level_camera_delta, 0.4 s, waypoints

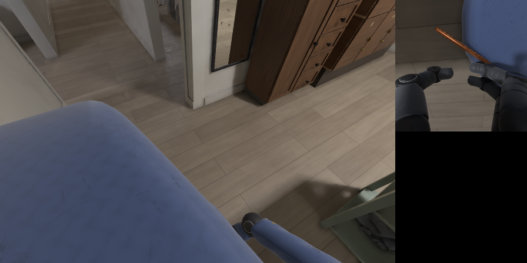R 157 1116 120, 0 100 1, -93 1 -37, 29, tips 0 -27 159, 15 25 160, -15 25 160. Base. Head 62 52. Camera 1367, 0 79 62, 100 0 0

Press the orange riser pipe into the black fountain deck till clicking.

R522500494500454500501t500501499i500500500m500500500 B500500500 E500500
